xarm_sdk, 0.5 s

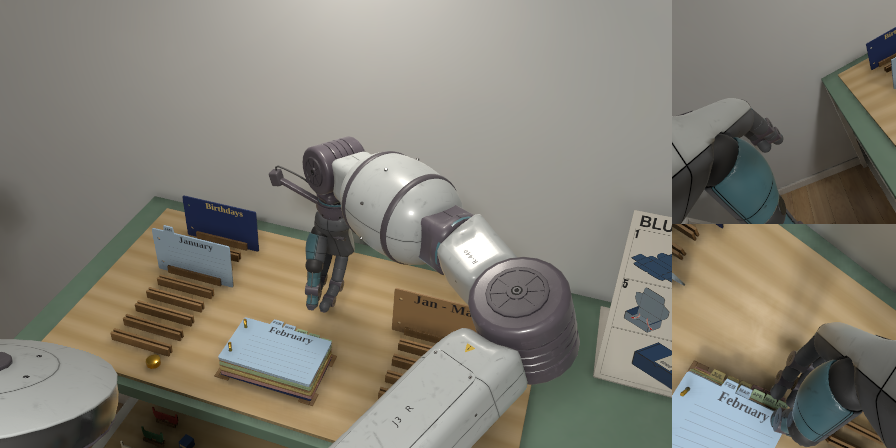R 712 -185 112, -68 9 -73, 71 -19 -68, 10, tips 21 43 153, 34 73 155, 8 73 154. L 632 492 243, 0 0 -100, -100 0 0, 119, tips 21 13 152, 30 -130 154, 6 -130 154. Base. Camera -190 -407 985, 78 16 -61, 21 -98 1
right.set_servo_cartesian([712.4, -185.0, 111.7, -137.1, 3.7, 78.2])
right.set_gripper_position(71)
right.move_thumb(21.0, 42.6, 152.8)
right.move_index(33.8, 72.9, 154.6)
right.move_middle(8.5, 73.0, 153.8)
left.set_servo_cartesian([632.1, 492.4, 242.7, 180.0, 0.0, -90.0])
left.set_gripper_position(850)
left.move_thumb(21.4, 13.5, 151.9)
left.move_index(29.9, -129.6, 153.6)
left.move_middle(5.8, -130.1, 154.5)
base.move(0.0, 0.0, 0.0)

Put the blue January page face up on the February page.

right.set_servo_cartesian([760.1, -120.7, 169.3, -158.8, 1.7, 79.5])
right.set_gripper_position(93)
right.move_thumb(20.9, 40.8, 152.8)
right.move_index(33.8, 74.7, 154.7)
right.move_middle(8.5, 74.6, 154.8)
left.set_servo_cartesian([631.6, 493.0, 242.6, 180.0, 0.0, -90.0])
base.move(-0.1, 0.1, 0.0)
